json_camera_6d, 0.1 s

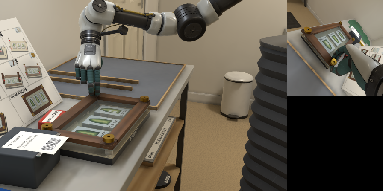R -150 -20 1076, -3 93 35, 6 36 -93, 31, tips 15 24 124, 24 70 126, 7 70 125, -10 41 66, -21 39 60. Base. Camera 434, 3 -94 -35
{"arm": {"position": [-0.150, -0.020, 1.076], "rotation": [0.998, 0.007, 0.064, 0.058, 0.356, -0.933], "gripper": 0.031, "thumb": [0.015, 0.024, 0.124], "index": [0.024, 0.070, 0.126], "middle": [0.007, 0.070, 0.125], "ring": [-0.010, 0.041, 0.066], "little": [-0.021, 0.039, 0.060]}, "base": [0.000, 0.000, 0.000]}

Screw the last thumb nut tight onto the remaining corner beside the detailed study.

{"arm": {"position": [-0.150, -0.020, 1.075], "rotation": [0.977, -0.050, 0.209, 0.213, 0.352, -0.911], "gripper": 0.031, "thumb": [0.015, 0.024, 0.124], "index": [0.024, 0.070, 0.125], "middle": [0.007, 0.070, 0.125], "ring": [-0.010, 0.040, 0.066], "little": [-0.022, 0.039, 0.059]}, "base": [0.000, 0.000, 0.000]}
